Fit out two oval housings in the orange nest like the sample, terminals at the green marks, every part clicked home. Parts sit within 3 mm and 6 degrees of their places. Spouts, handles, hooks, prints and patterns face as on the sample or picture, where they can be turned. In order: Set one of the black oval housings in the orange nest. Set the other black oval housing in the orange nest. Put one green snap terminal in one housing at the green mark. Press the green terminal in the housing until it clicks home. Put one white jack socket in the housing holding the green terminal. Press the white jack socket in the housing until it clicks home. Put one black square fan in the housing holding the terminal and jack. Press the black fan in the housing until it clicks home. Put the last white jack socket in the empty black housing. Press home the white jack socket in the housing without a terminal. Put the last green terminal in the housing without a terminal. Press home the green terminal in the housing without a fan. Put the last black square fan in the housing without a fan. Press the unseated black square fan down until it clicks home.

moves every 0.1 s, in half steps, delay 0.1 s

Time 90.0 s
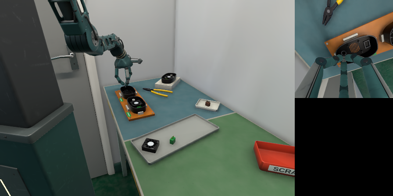C526 R467587480500600499444500417009t500488652i511506652m488507652e445517402

R500524500i493494496m507494496
R500518500i493494496m507494496
R500514500i493494496m508494495
R500508500i493494496m508494495
Rt500505498i494496497m506495497
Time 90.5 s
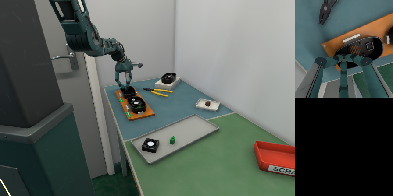C526 R467592480500600499444500417009t500488652i511506652m488507652e446516403

Rt500502499i498498499m502498499
R500500500t500499500i501500500m499500500
Rt500499500i501501500m499501500
Rt500498500i501501500m498501500
Rt500499500
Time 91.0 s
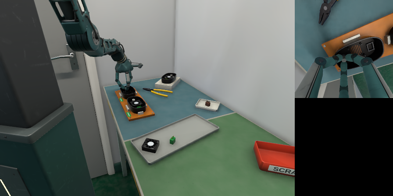C526 R467593480500600499444500417012t500487652i512507652m488507652e446516403

hold
hold
R500498500
R500494500
R500492500
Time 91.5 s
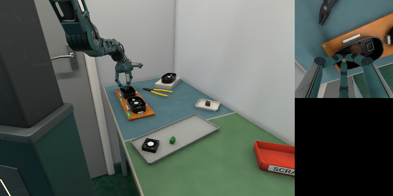C526 R467593480500600499444500417013t500486652i513507652m487508652e446516403

R500490500t500499500
R498490499t500497500i503501500m498501500
R498490499502500501500t500497500
R500492500t500497500
hold
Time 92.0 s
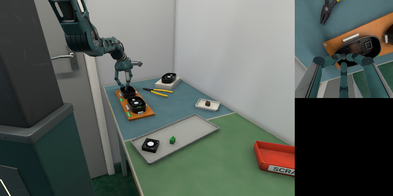C526 R466590480500600500444500417017t500483652i514508652m485509652e445517402

hold
R500500500
hold
Rt500502500i498499500m501499500
R499500502t500505500i496498500m503498500
R497500503
Rt500505500i496497500m503498500
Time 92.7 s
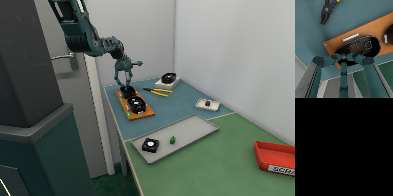C526 R467590480500600500444500417017t500484652i514508653m485508652e445517402

R500502500t500504500i496497500m503498500
Rt500504500i496497500m503498500
R500504500t500505500i495497500m504498500
R500504500t500505500i495497500m504498500
R500504500t500505500m504498500
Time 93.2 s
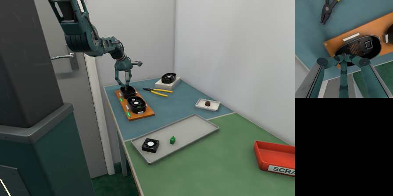C526 R466590480500600500444500417004t500491652i508505653m490506652e445517402

R500506500i496498499m504498500
R500508500m505497500
R499512497t500505497i493496496m505497497
R497514497t500509495i488493493m509495494
R496520494t500517490i478488485m519489486
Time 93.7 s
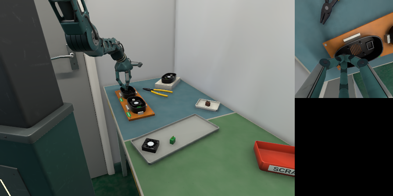C526 R466591480500600501444500417000t500493654i507504654m493504654e446516403

R497524492t500524485i470483476m527484478
R497528492t500523486
R495534490
hold
hold
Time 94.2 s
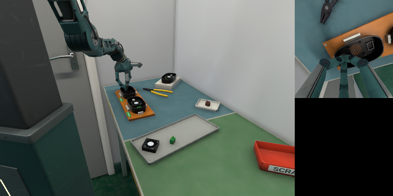C526 R466592480501600502444502417000t500494653i507504653m492504653e445516403

hold
R498518495t500520488i473484480m525486481
R500504500t500510493i484491489m515491490
R500500500t500499498i498499497m503498497
R500498500t500495500i503502499m498501500
